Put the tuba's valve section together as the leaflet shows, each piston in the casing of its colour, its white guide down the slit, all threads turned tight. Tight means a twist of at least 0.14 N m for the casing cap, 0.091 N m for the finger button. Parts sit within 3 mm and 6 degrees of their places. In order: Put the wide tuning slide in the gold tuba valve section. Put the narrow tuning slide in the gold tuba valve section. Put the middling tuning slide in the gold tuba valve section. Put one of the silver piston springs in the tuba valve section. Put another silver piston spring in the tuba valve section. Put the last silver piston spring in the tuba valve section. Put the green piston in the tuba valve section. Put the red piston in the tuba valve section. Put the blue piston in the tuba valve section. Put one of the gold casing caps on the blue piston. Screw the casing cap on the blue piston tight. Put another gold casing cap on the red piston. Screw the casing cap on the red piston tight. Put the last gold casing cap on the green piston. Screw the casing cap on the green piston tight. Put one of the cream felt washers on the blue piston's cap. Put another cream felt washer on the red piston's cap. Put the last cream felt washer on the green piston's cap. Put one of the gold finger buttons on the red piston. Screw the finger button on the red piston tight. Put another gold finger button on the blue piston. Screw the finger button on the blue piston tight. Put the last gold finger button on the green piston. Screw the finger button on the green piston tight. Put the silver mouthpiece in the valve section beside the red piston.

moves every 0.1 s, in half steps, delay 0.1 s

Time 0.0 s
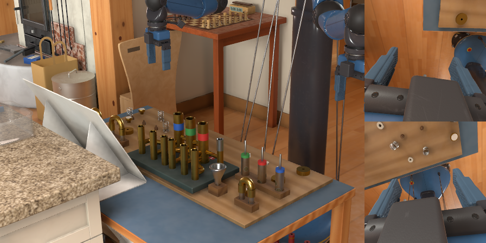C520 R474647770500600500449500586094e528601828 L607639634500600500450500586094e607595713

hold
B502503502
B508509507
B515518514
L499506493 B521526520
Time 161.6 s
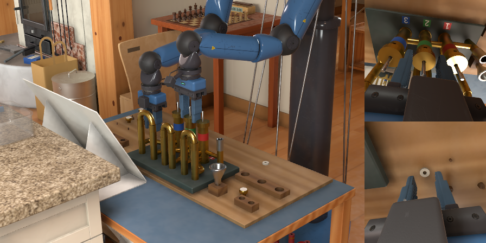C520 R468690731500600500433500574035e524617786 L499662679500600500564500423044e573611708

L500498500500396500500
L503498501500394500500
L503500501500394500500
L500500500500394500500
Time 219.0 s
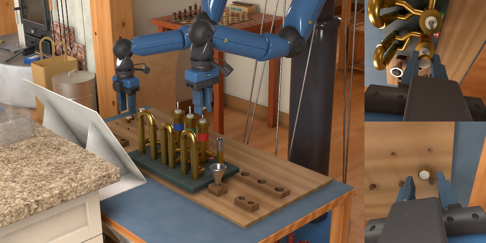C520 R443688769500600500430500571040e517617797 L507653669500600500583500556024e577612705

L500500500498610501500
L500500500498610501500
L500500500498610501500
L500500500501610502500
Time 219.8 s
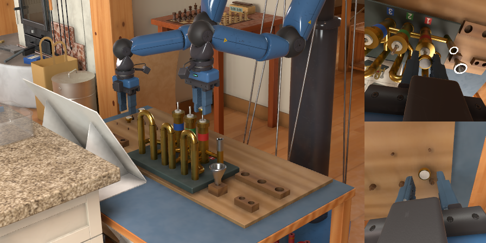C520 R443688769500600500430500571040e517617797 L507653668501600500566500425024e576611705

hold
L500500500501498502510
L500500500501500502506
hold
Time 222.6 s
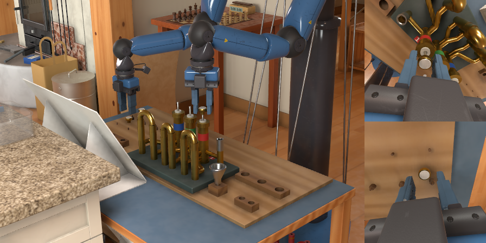C520 R443688769500600500430500571040e517617797 L507653668500600500401500511030e577612705

L500500500502388499500
L500500500501390502500
L500500500500390500500
L501500502500396500470
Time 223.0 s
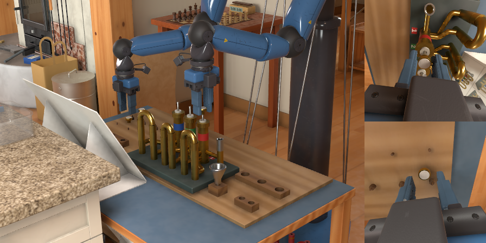C520 R443688769500600500430500571040e517617797 L507653668500600500427500432030e576612705

L500498500500436500500
L500498500500478500500
hold
L501500502
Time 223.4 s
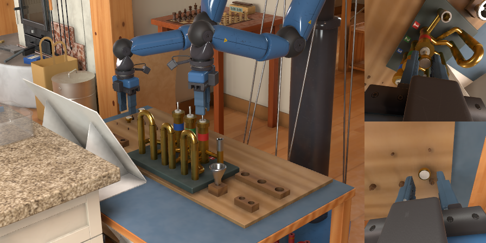C520 R443688769500600500430500571040e517617797 L507653668500600500459500409024e576611705

hold
L500500500500508500500
L500500500500548500500
L500500500500588500500
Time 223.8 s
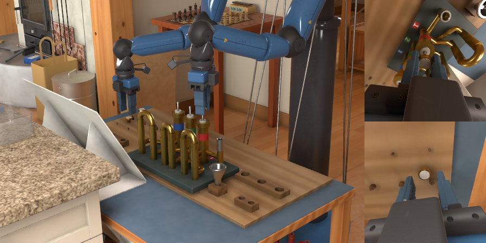C520 R443688769500600500430500571040e517617797 L507653668500600500452500412024e576612705

L500500500500606500500
L502500499500608500500
L502500499500608500500
L500500500500610500500
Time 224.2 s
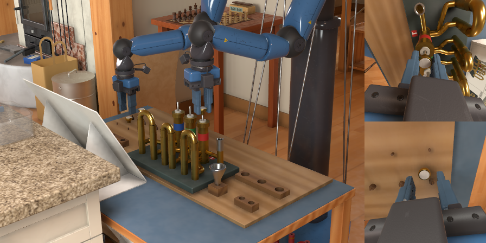C520 R443688769500600500430500571040e517617797 L507653668500600500404500473024e577612705

L500500500500610500500
L500500500500610500500
L502500499498610501500
L502500499498610501500
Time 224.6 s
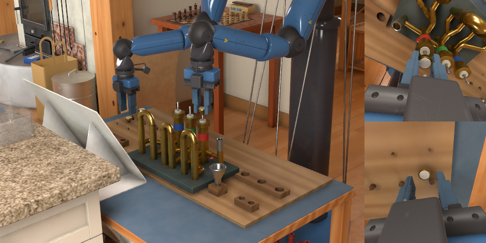C520 R443688769500600500430500571040e517617797 L507653669500600501416499555024e576612705

L500500500497610499500
L500500500497610499500
L499500498499610498500
L501500497500608500500
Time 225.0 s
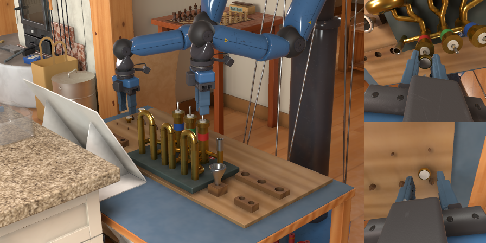C520 R443688769500600500430500571040e517617797 L507653669500600500485500599024e577612705

L502500499498608501500
L500500500498610501500
L500500500498610501500
L499500498498610501500
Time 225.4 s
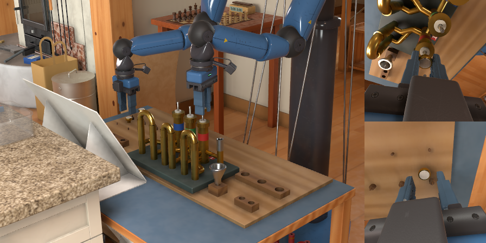C520 R443688769500600500430500571040e517617797 L507653669500600501564499577024e576612705

L499500498498610501500
L499500498498610501500
L500500500499610503500
L500500500501604502500
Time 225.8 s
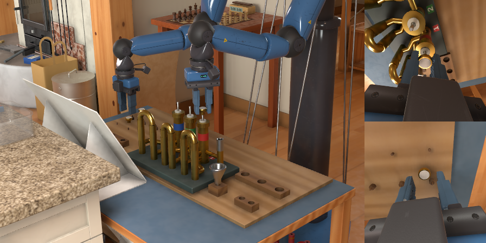C520 R443688769500600500430500571040e517617797 L507653668500600500600500505025e576611705

L500500500500566500500
L501500502500524500500
L501500502
hold
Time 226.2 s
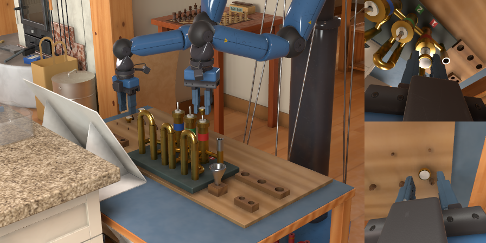C520 R443688769500600500430500571040e517617797 L507653668500600500594500467024e577612705

R500500500500498500500 L501500502500500500500
R502506499500482500500 L501500502500484500500
R503516501500468500500 L501500502500470500510
R503528501500468500500 L501500502500478500507
R500532500500474500500
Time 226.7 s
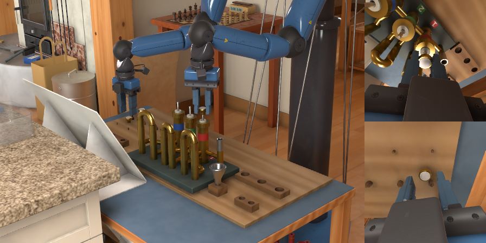C520 R444690769500600500421500562040e517617797 L507653668500600500598500478024e577612705

R500530500500484500500
R500522500500496500460
hold
hold
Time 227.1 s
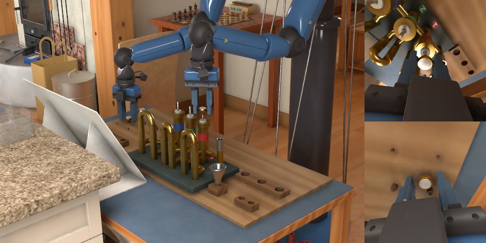C520 R444697769500600500414500552040e516616796 L507653669500600500598500481031e577612705

hold
hold
R500500500
L500496500500498500500
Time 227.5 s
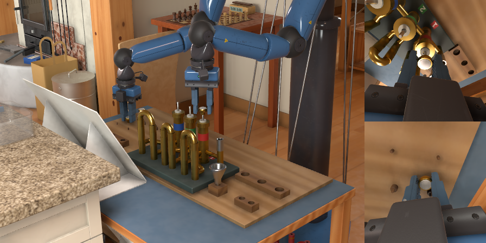C520 R444697769500600500415500552023e516616796 L507653669500600500598500481031e577612705

L501476497500494500500
L505458489500484500534
L515466464500452500500
L526486437502422499500
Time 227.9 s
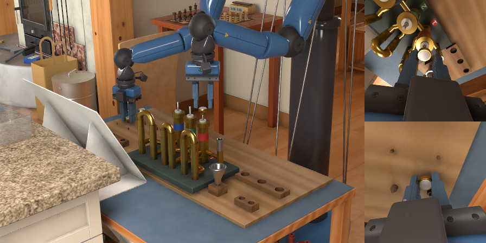C520 R444697769500600500415500552023e516616796 L508647667499600500600500492031e576611704

L529502428502408499500
L526510430500402500500
L526516437500400500500
L524516441500402500500
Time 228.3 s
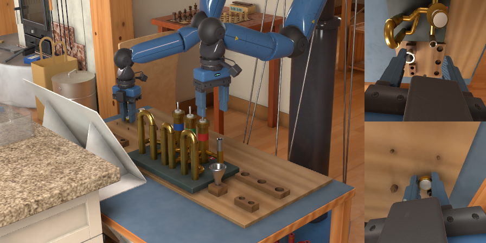C520 R444697769500600500415500552023e516616796 L514648651500600501580500560065e576610698

L523516444500402500500
L522518442499400498500
L524522441499402498500
L525524440498402501500
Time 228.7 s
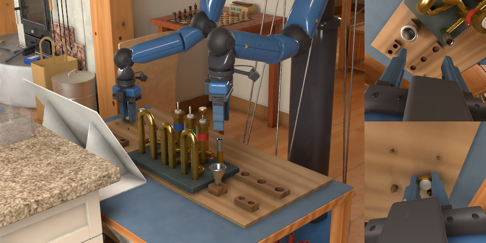C520 R444697769500600500415500552023e516616796 L519652638500600500517499599065e577608692

L526526437498404501500
L526528437500410500500
L521526448500428500500
L515524464500450500500
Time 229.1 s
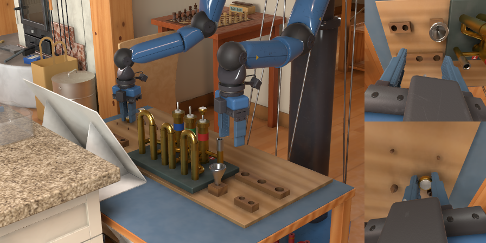C520 R444697769500600500415500552023e516616796 L525659625500600500449500586065e578605685

L508514480500476500500
hold
L500498500498500501500
hold
